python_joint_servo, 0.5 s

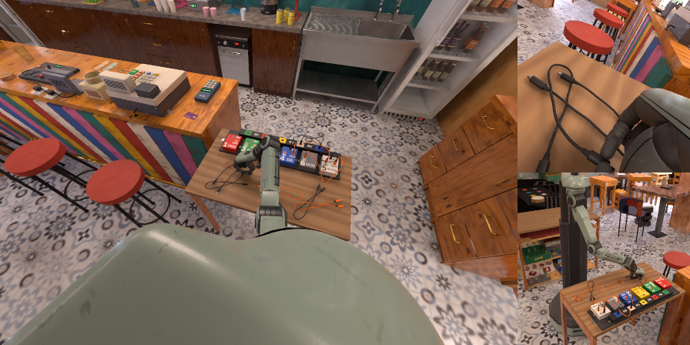R joints -35 28 72 38 -93 -62, 453 430 16, -17 -5 -98, -25 97 -1, 0, tips 22 43 129, 25 68 130, 8 54 76, -13 52 67. Torso joints 669. Base. Head 38 57. Camera 86 44 817, 44 33 -84, 61 -79 0
arm.servo_j([-0.616, 0.480, 1.254, 0.655, -1.617, -1.075])
arm.gripper.move(0.000)
arm.move_thumb(0.022, 0.043, 0.129)
arm.move_index(0.025, 0.068, 0.130)
arm.move_middle(0.008, 0.054, 0.076)
arm.move_ring(-0.013, 0.052, 0.067)
torso.move(0.669)
base.move(0.000, 0.000, 0.000)
head.move(0.655, 0.988)

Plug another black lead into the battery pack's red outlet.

arm.servo_j([-0.619, 0.490, 1.187, 0.658, -1.583, -1.132])
arm.move_thumb(0.023, 0.049, 0.126)
arm.move_index(0.026, 0.063, 0.127)
arm.move_middle(0.008, 0.053, 0.076)
head.move(0.653, 0.988)
